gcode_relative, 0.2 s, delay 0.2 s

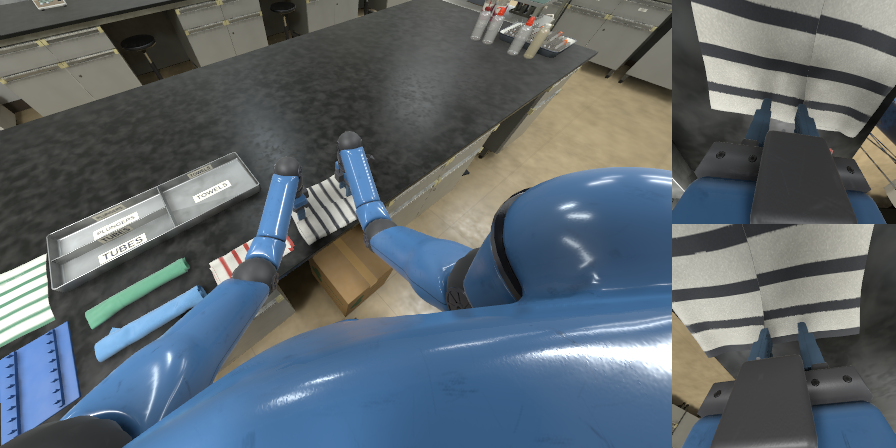R 624 -275 804, 1 0 -100, 98 18 1, 39. L 584 -66 804, 0 0 -100, -98 -19 0, 36. Base. Head -21 59. Camera 94 -25 1505, 48 -19 -86, -36 -93 0

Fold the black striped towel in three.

T1 G91 G1 X14.4 Y0.6 Z3.5 A-0.7 B0.1 C0.0 S38.7
T2 G91 G1 X14.0 Y4.6 Z4.1 A-0.5 B0.0 C0.0 S35.9
